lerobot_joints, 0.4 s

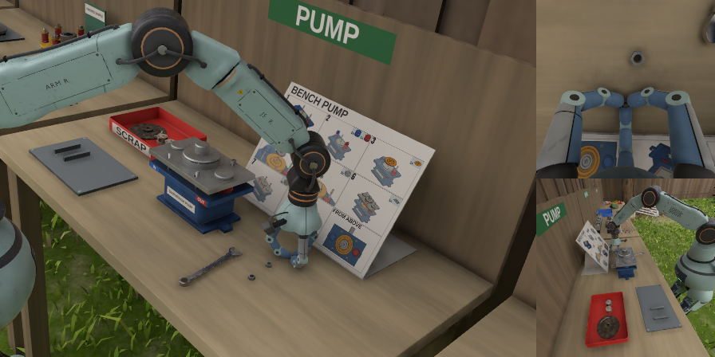R joints 34 53 72 5 49 -98, 499 -348 -2, 1 0 -100, 49 87 0, 8, tips 0 -12 131, 10 6 131, -11 6 131. Torso joints 287. Base. Camera -324 -1022 758, 64 60 -48, 73 -68 12
{"j1.pos": 33.8, "j2.pos": 52.6, "j3.pos": 72.5, "j4.pos": 5.3, "j5.pos": 48.6, "j6.pos": -97.8, "grip.pos": 6, "thumb_x.pos": 0.0, "thumb_y.pos": -11.7, "thumb_z.pos": 131.1, "index_x.pos": 10.3, "index_y.pos": 5.9, "index_z.pos": 131.1, "middle_x.pos": -10.8, "middle_y.pos": 6.3, "middle_z.pos": 131.3, "t1.pos": 287.4, "forward.pos": 0.0, "left.pos": 0.0, "turn_left.pos": 0.0}

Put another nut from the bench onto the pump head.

{"j1.pos": 33.8, "j2.pos": 51.5, "j3.pos": 72.6, "j4.pos": 5.3, "j5.pos": 49.7, "j6.pos": -98.7, "grip.pos": 0, "thumb_x.pos": 0.0, "thumb_y.pos": -5.8, "thumb_z.pos": 127.2, "index_x.pos": 1.8, "index_y.pos": 1.3, "index_z.pos": 124.7, "middle_x.pos": -1.9, "middle_y.pos": 1.3, "middle_z.pos": 125.3, "t1.pos": 287.4, "forward.pos": 0.0, "left.pos": 0.0, "turn_left.pos": 0.0}
